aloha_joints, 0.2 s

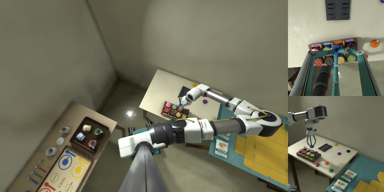R joints 42 112 -73 129 -96 58 6, 221 -438 138, 0 0 -100, -96 -26 0, 8, tips 0 -8 198, 11 7 199, -9 5 199. Torso joints 443. Base. Camera 30 -26 1142, 35 -9 -93, -25 -97 -1
[0.737, 1.950, -1.266, 2.249, -1.671, 1.010, 0.111, 0.04, 0.000, -0.008, 0.198, 0.011, 0.007, 0.199, -0.009, 0.005, 0.199, 0.443, 0.000, 0.000, 0.000]

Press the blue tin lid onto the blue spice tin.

[0.732, 1.836, -1.197, 2.303, -1.741, 1.105, 0.358, 0.00, 0.000, 0.004, 0.194, -0.005, -0.003, 0.192, 0.008, -0.002, 0.192, 0.443, 0.000, 0.000, 0.000]
